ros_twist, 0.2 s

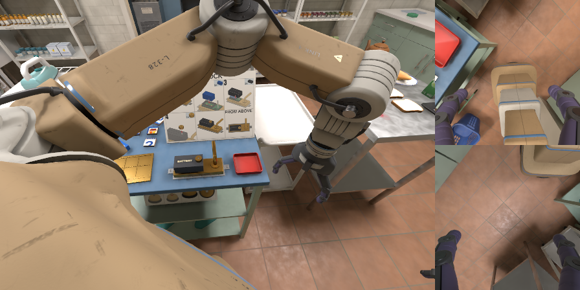R 458 -366 946, 0 0 -100, 0 100 0, 126, tips 0 -74 146, 0 74 147. L 403 56 1044, 1 0 -100, -2 -100 0, 115, tips 0 66 146, 0 -65 147. Base. Head 42 48. Camera 73 51 1478, 50 45 -74, 67 -74 0

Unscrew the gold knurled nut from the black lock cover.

right_twist: {linear: {x: 0.000, y: 0.000, z: 0.000}, angular: {x: 0.00, y: 0.00, z: 0.00}}
right_gripper: {position: 0.126}
right_thumb: {thumb_x: 0.000, thumb_y: 0.000, thumb_z: 0.000}
right_index: {index_x: 0.000, index_y: 0.000, index_z: 0.000}
left_twist: {linear: {x: -0.042, y: 0.206, z: 0.006}, angular: {x: 0.02, y: 0.00, z: -0.21}}
left_gripper: {position: 0.099}
left_thumb: {thumb_x: 0.000, thumb_y: -0.020, thumb_z: 0.001}
left_index: {index_x: 0.000, index_y: 0.034, index_z: 0.002}
cmd_vel: {linear: {x: 0.000, y: 0.000}, angular: {z: 0.00}}
head: {pan: 0.00, tilt: 0.00}
